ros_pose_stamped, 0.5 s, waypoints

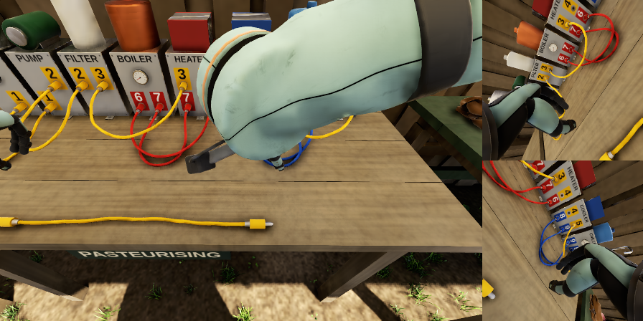R 491 -57 153, 5 -34 -94, 100 -1 5, 22, tips 13 22 104, 18 57 106, 4 57 105. L 492 382 152, 5 34 -94, -100 0 -5, 22, tips 13 -22 104, 17 -56 105, 4 -57 105. Base. Head 0 27. Camera 250 4 390, 70 0 -71, 0 -100 0
right_pose: {position: {x: 0.4912, y: -0.0574, z: 0.1534}, orientation: {x: 0.702, y: 0.691, z: -0.105, w: 0.140}}
right_gripper: {position: 0.0222}
right_thumb: {thumb_x: 0.0126, thumb_y: 0.0220, thumb_z: 0.1044}
right_index: {index_x: 0.0178, index_y: 0.0567, index_z: 0.1057}
right_middle: {middle_x: 0.0037, middle_y: 0.0571, middle_z: 0.1051}
left_pose: {position: {x: 0.4921, y: 0.3819, z: 0.1518}, orientation: {x: -0.699, y: 0.693, z: 0.105, w: 0.143}}
left_gripper: {position: 0.0217}
left_thumb: {thumb_x: 0.0128, thumb_y: -0.0224, thumb_z: 0.1042}
left_index: {index_x: 0.0175, index_y: -0.0565, index_z: 0.1047}
left_middle: {middle_x: 0.0038, middle_y: -0.0569, middle_z: 0.1048}
base: {forward: 0.0000, left: 0.0000, turn_left: 0.000}
head: {pan: 0.001, tilt: 0.474}

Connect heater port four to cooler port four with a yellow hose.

right_pose: {position: {x: 0.4917, y: -0.0595, z: 0.1531}, orientation: {x: 0.702, y: 0.691, z: -0.103, w: 0.139}}
right_thumb: {thumb_x: 0.0125, thumb_y: 0.0222, thumb_z: 0.1044}
right_index: {index_x: 0.0176, index_y: 0.0569, index_z: 0.1054}
right_middle: {middle_x: 0.0037, middle_y: 0.0575, middle_z: 0.1051}
left_pose: {position: {x: 0.4926, y: 0.3800, z: 0.1523}, orientation: {x: -0.699, y: 0.692, z: 0.106, w: 0.144}}
left_gripper: {position: 0.0216}
left_thumb: {thumb_x: 0.0127, thumb_y: -0.0219, thumb_z: 0.1042}
left_index: {index_x: 0.0178, index_y: -0.0571, index_z: 0.1047}
left_middle: {middle_x: 0.0034, middle_y: -0.0577, middle_z: 0.1052}
base: {forward: -0.0373, left: 0.0635, turn_left: 0.002}
head: {pan: 0.002, tilt: 0.474}
